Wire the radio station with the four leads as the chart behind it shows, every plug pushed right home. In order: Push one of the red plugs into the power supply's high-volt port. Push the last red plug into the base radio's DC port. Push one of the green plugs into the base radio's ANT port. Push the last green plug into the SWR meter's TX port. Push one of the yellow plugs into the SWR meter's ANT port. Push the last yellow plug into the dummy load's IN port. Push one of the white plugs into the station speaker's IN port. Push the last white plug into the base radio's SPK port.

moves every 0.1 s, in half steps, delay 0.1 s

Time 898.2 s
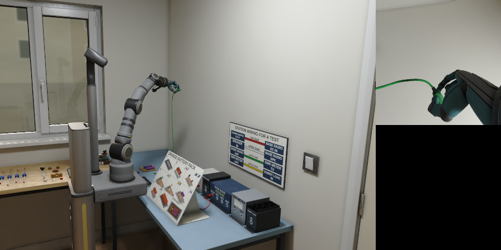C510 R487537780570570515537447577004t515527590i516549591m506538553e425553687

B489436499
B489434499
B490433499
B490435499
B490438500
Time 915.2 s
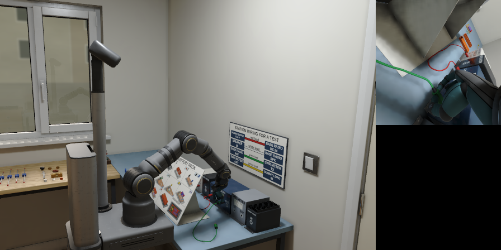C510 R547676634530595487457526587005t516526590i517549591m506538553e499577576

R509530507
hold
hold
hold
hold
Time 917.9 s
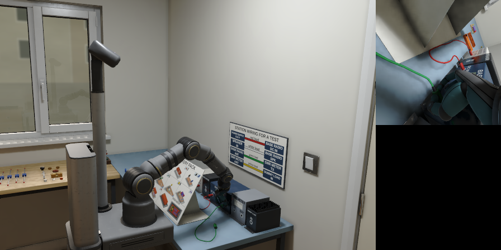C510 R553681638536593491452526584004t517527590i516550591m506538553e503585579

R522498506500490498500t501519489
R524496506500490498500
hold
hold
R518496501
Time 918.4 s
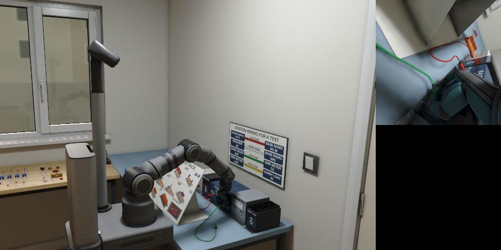C510 R554681639536593493447527581003t521529589i516550591m506538553e504588579

hold
hold
R520498502502496500500t497521487i504479485
R520496502502492500500t497522485i504477483
R522496502502492500500t498523485
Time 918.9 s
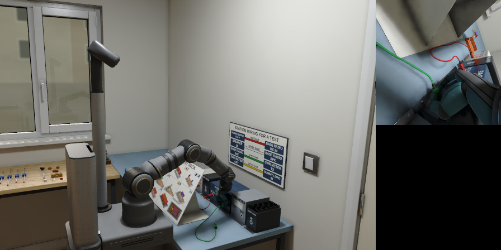C510 R554681639536593494446526580002t521529589i516550591m506538553e504588579

R516498499500494500500i505477482
hold
hold
hold
R506498496500512498500
R498498494500520498500t499518489i504481487
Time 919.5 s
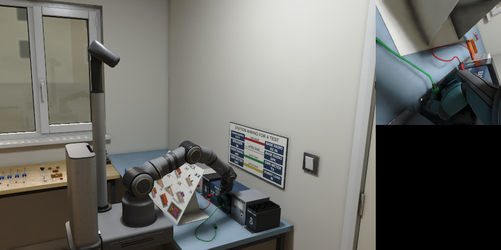C510 R555681639536593495443526578002t521529589i516550591m506538553e505590579

R496498494500520498500t499507497i501492497
Rt501500500i500499500
Rt501499500i500501500
Rt501498499i500501499
Rt501498499i500501499
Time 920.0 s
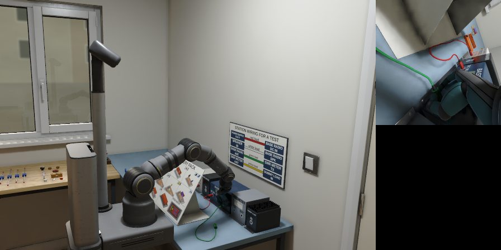C510 R554681638536593492450527583005t520528590i515552592m506538553e504587579

Rt500494500i500505499m500499501
Rt497494501i500506500m500499504
Rt495496501i499505500m500500505
Rt495498501i499502500m500500505
Rt496499500m500500505
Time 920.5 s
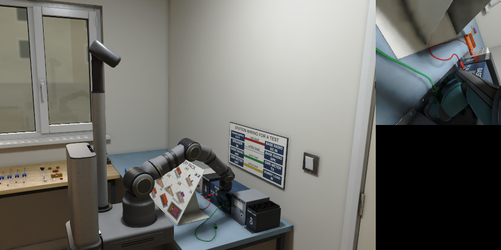C510 R554681638536593492451527583013t518522590i515558592m506537556e504586579

Ri500499500m500499504
Rm500499504
hold
hold
R488470497t500499500i500501500e486474499
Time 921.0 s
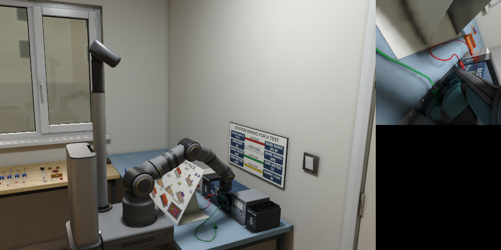C510 R554681638536593492451527583014t515521590i514558591m506536562e504586579

R477444490502496502500e479452490
R473438464504482504500
R475452432505470508500i500501500
R483470406507458511500
R488480395509454511500
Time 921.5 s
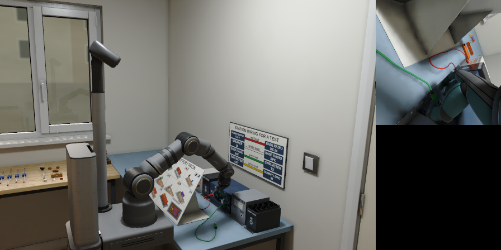C510 R550673632535594497442524578015t515520590i514559592m506536562e501579575

R490486393509452513500
R491488391509452513500
R491490391509452513500
R490488393509452513500
R486486403507452513500
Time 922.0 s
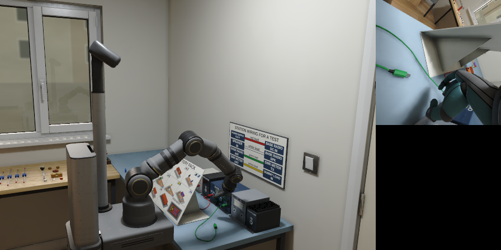C510 R548670611526596513419514556015t515520590i514559592m506536562e505575561

R481482416507452513500
R469476435505452514500
R461476455505452514500
R460496475503452512500
R463524489503454512500
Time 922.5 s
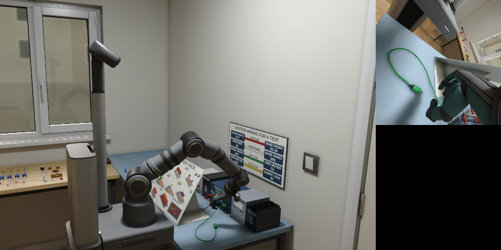C510 R542666598511597523404505527015t514520590i514559592m506536562e506574553

R474558502501460508500
R485576509502470506500
R493564508500482502500
R498540504e511526519
Re503510512
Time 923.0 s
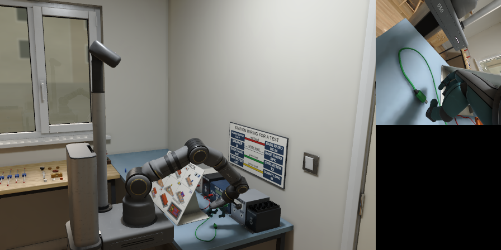C510 R538677598501597526400500505015t514520590i514559592m506536562e511582556

hold
hold
hold
R500518496
R501540492
R501556488e519538485
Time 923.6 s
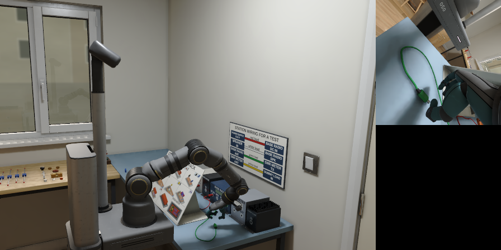C510 R538678598501597526400500504015t514520590i514559592m506536562e511583557

R501560486t500502500i500497500e522542478
R501546490t500505500i500495500e518534479
R500528494
Ri501495500
Ri501495500
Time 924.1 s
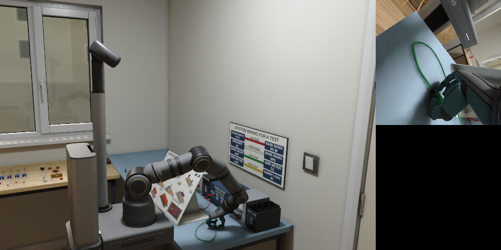C510 R538688596501597526400500504010t515523590i514555592m506536562e515590555

Rt500501500i501495500
Rt500502500i500495500
Rt500499499i500499499
R500500500t500503498i500496497m500500498
Rt501507496i502493495m500500497
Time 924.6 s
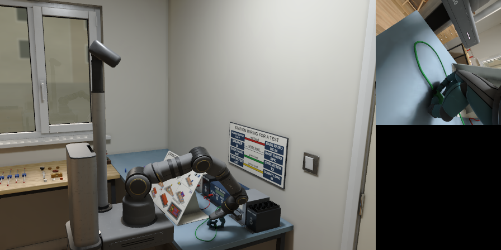C510 R538689596501597526400500504006t514525591i515550592m506536562e515591555

Rt501509497i502492496
Rt501509497i502491496m500500497
Rm500500497
R500496500t501509497
R500486500i501491495m500500497
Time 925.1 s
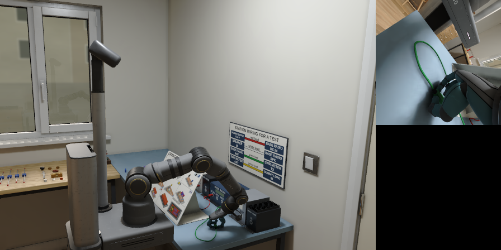C510 R538689596501597526400500504004t515526590i516550591m506536558e515591555

R500472500
R500446500500502500500
R504428502500506500500m500500498
R513432515496516498500
R524450528490528497500
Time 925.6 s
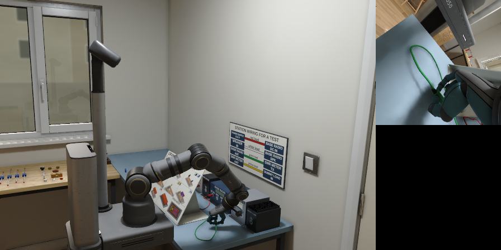C510 R538682596502597526400500505004t515527590i517550592m506536555e513586554

R531470541488538495500i500490495m500501499
R535482545486544495500
R536488547486546495500
R536490547486546495500
R536492547487546493500
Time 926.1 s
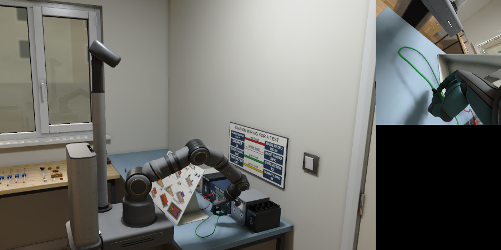C510 R544675603509598517404504529004t515527590i515550592m506537553e511583556

R536492547487548493500
R537492545487548493500
R538492547487548493500
R538492547487546493500
R535494545487546493500
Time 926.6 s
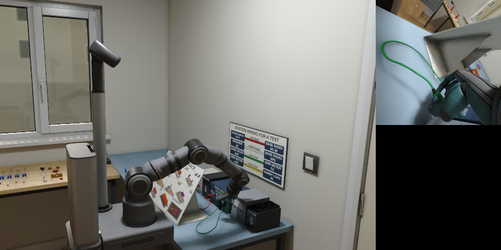C510 R551674612517599503419512557004t515527590i515550592m506537553e510584562

R521494538491544487500
R506496529495542482500
R493506517500540478500
R489520509502536476500
R497538508501532482500
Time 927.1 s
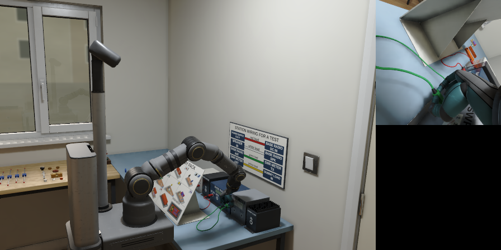C510 R555674619524597491441523577004t515527590i515550592m506537553e507581567

R509550509501526490500
R512542505500518496500
R508526503
hold
R502502500
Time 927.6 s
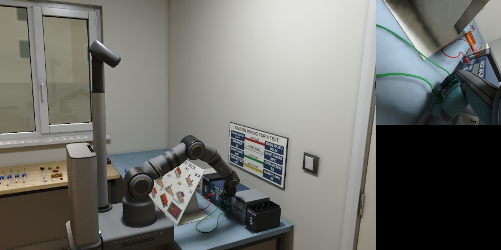C510 R556681620530595486456526586004t515527590i515550592m506537553e507581568

hold
hold
R502498500502504498500
R506496502502506498500
R510496505502506498500
R513498507
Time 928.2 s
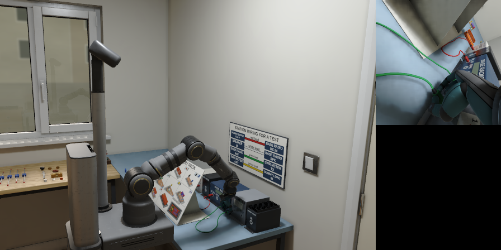C510 R556681621530594486458526587004t515527590i515550592m506537553e507582568

R515498507
R515500507
hold
hold
R508498501
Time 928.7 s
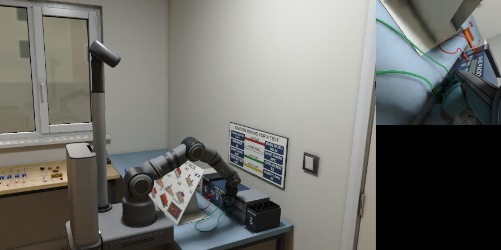C510 R559681622530594486459526588004t516526590i515549592m506537553e507583569

hold
hold
hold
R510498501500496498500t499514493i503486490
R514498503500490498500t500518490i504482487
R518498503500486500500
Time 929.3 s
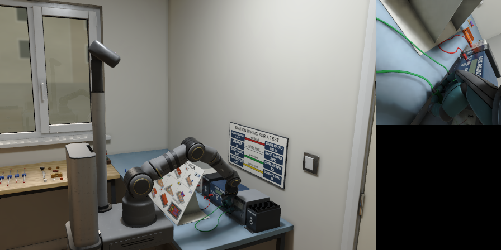C510 R559681622530594487459526588004t516527590i515549592m506537553e507584569

R522498506500484500500t500520490i504481487m500500499
R522498506500484500500
R523496508502484498500
R522496506
Rt499519489
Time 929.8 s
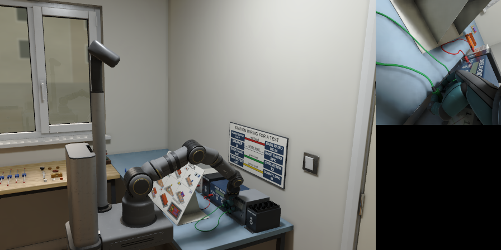C510 R560681623531594490450526583003t518528590i515549592m506537553e509587569

hold
hold
hold
R520496504500498500500t499521486i505478484
R522496504500494500500t499523485i506477482
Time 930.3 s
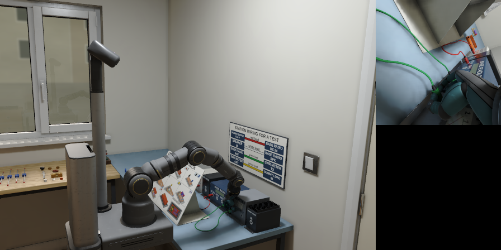C510 R561681623532594491448525581003t520528590i515550592m506537552e509588569

Rt499523484i506476481
hold
R514498501500500498500
hold
hold
hold
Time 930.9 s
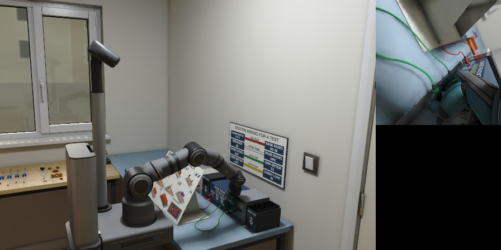C510 R562681623532594492445525580002t520529590i515550592m506537552e510589569

R506498498500514498500
R500498496500526498500t498518489i504480487
R498498494500526500500t499507497i501492497
Rt500499500i500499500
R500500496t501499500i500501500
Rt502499499i500501499
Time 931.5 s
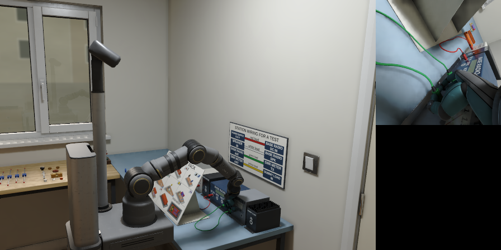C510 R561681623531594488454526585004t519528590i515551593m506537552e509586569

Rt501498499i500502499
Rt500494501i500505499m500500502
Rt496493501i499507499m500499505
Rt495496500
Ri499502500m500500505
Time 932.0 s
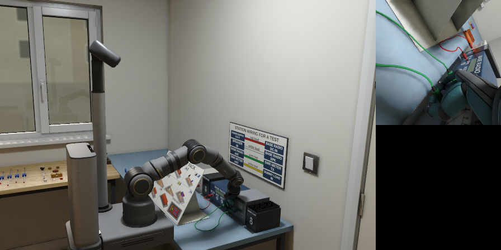C510 R562681623531594488456526586012t519522591i515556592m506537554e509586569

Rt497500500m499500505
Ri500499500m499500505
hold
hold
R490472501
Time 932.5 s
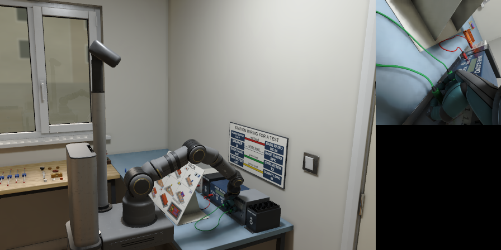C510 R561681623531594488456526586014t515521590i514558591m505536562e509586569

R478446500500502500500t500499500i500501500e474454500
R473414490496508504500e460432499
R474398474489518507500
R477388460485526513500
R482386450481532515500
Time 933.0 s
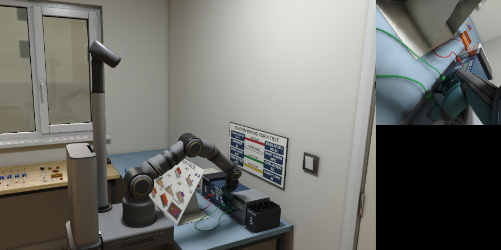C510 R558670622529594485458527587015t515520590i514559591m505536562e504577569

R484384445481536517500
R486386443479536516500
R488394445481534517500
R488406453483530515500
R493434467487522511500
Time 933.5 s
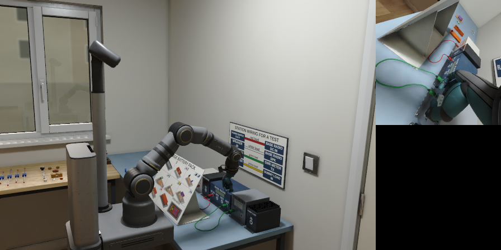C510 R554648611514594468476535591015t515520590i514559591m505536562e494565566

hold
R499486492
hold
R500498498
hold
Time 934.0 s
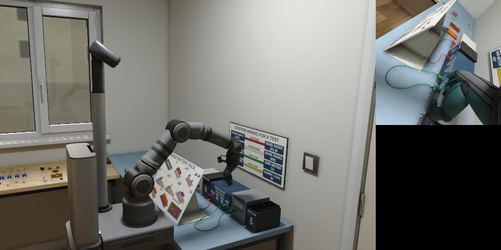C510 R553640607507592462483539591015t515520590i514559591m505536562e492563566

hold
B500505500
B501513500
B502522500
B502531500
B502540500
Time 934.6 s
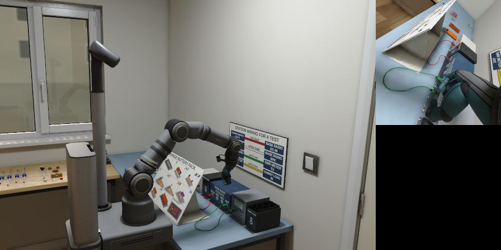C510 R551640611507592462483539591015t515520590i514559591m505536562e490563570

B503547501
B503554501
B503559501
B504564500
B504567500
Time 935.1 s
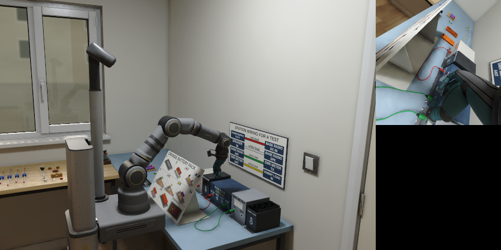C510 R541640635507592462483539591015t515520590i514559591m505536562e480563594

B504570501
B504571501
B505571501
B505569500
B504566500
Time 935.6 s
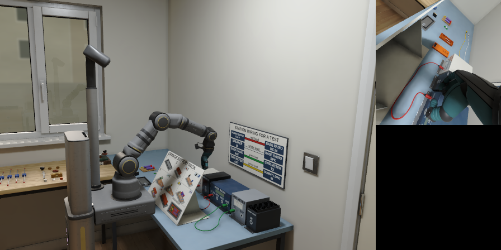C510 R527640670507592462482539590015t515520590i514559591m505536562e466563629

B503562500
B503558501
B503552501
B503544501
B502536500
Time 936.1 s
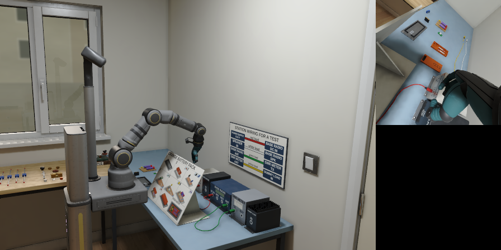C510 R514640701507592462482539590015t515520590i514559591m505536562e454563659

B502528500
B501519500
B501510500
hold
hold
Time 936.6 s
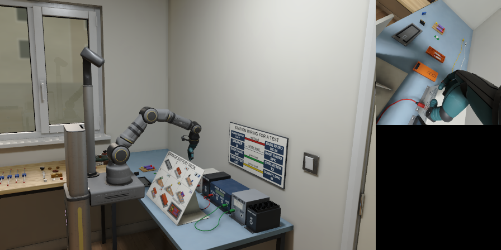C510 R509640713507592462482539590015t515520590i514559591m505536562e449563671

hold
hold
hold
hold
R502500500500502500500
R503502508498510498500
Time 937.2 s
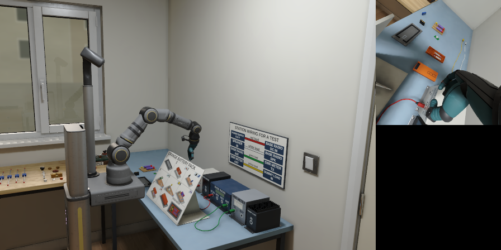C510 R509640713507592462482539590015t515520590i514559591m505536562e449563671

R509504519496522496500
R512508527493534491500
R515510535493542489500
R517512539493546487500
R519514542493548487500
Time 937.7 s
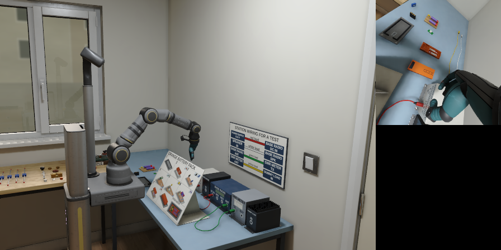C510 R511641716504591458497542591015t515520590i514559591m505536562e448564674

R523518544495548486500
R524524548499546484500
R528528552504544480500
R532534557508544477500
R533540559512542475500
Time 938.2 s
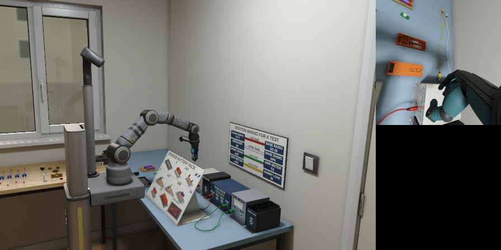C510 R515645725499589455530543585015t515520590i514559591m505536562e448568682

R535544561516540473500
R537548563518536471500
R539550563518536469500
R539550565521534468500
R539550565521534468500
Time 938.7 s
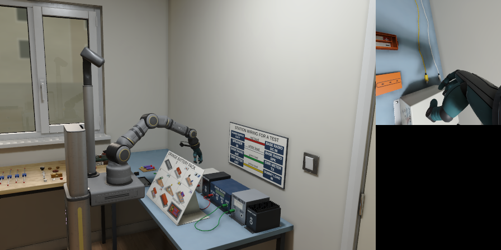C510 R522654738504593464559527576015t515520590i514559591m505536562e447576691

R539550565521534468500
R537554563518534469500
R538560555518536469500
R535566545516536471500
R527576514512534479500
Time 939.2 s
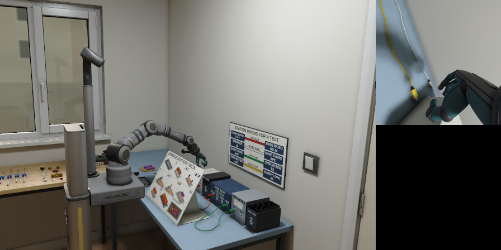C510 R530664751516595474579504561015t515520590i514559591m505536562e444590702

R517578487507530487500
R510560477504522494500
hold
hold
R500504496
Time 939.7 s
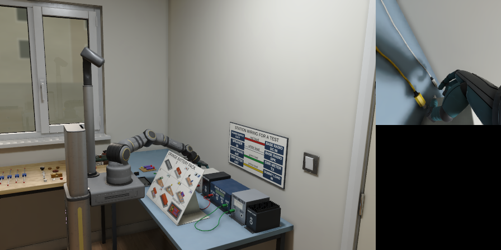C510 R534677751520595475589493545015t515520590i514559591m505536562e443604707

hold
hold
hold
hold
R498520500
R494540502
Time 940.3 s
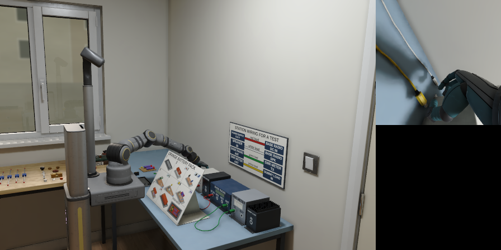C510 R534678751520595475589493544015t515520590i514559591m505536562e443604707

R492558503
R492560505500502500500t500503500i500497500
R494548504t500505500i500495500
hold
R498512500i501495500
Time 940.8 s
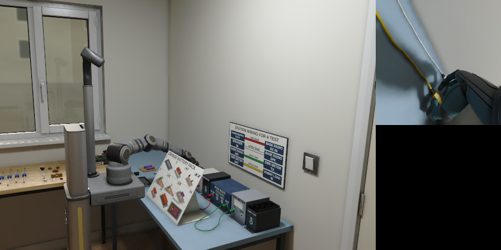C510 R532688752520595475590493544011t515523591i514556592m505536562e443611707

R500504498t500502500i501495500
Ri501495500
Rt500502500i500495500
Rt500498500i500499500
Rt500502498i500497498m500500499
Rt500506497i501493496m501500497
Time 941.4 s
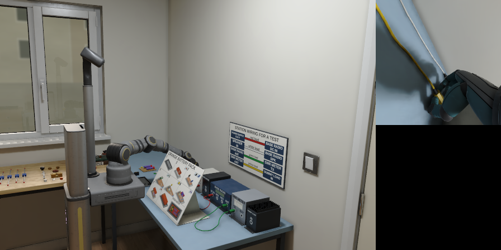C510 R532689752520595475590493544006t514525591i515551592m505536562e443613707

Rt501510496i502491495
Rt501508497m500500497
Rt501510497i501491496m500500497
R500496500i501491496
R500484500t501509496m500500497
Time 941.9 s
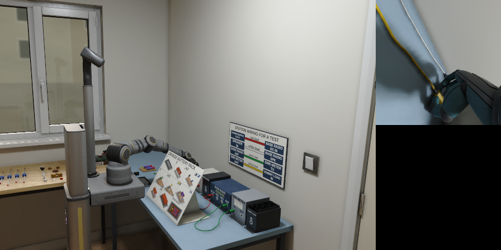C510 R532689752519595475590493544004t514526590i515550591m505536558e443613707

R500468502i502490495
R499442508500498500500
R499418514500496500500m500500498
R493390517494486502500
R487372515490474501500
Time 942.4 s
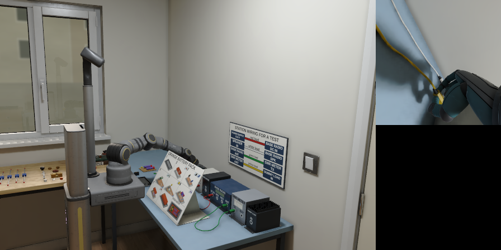C510 R532682753520595475589493544004t514527590i515549592m505536555e442608708

R481360515486462503500m500501499
R477354510484456503500
R477352508482454503500
R477352508482452501500
R477350510482452497500
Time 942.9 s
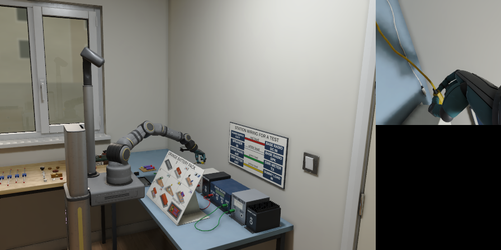C510 R529655756525593472577499564004t514527590i515549592m505537553e440588704

R479350510485454493500
R481350509485456487500
R483352507487456481500e477440464
R487352507490458475500
R489356507494460471500
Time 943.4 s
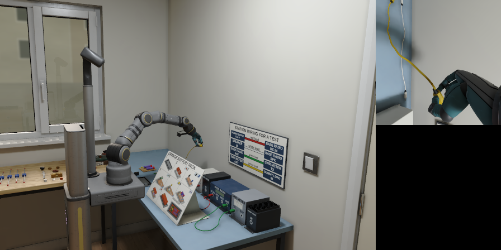C510 R525626758539588472553503585004t515527590i515549592m505537553e438573695

R491358507497462468500
R493364508497462466500
R494366506499462464500
R496368506499464464500
R496368504499464464500
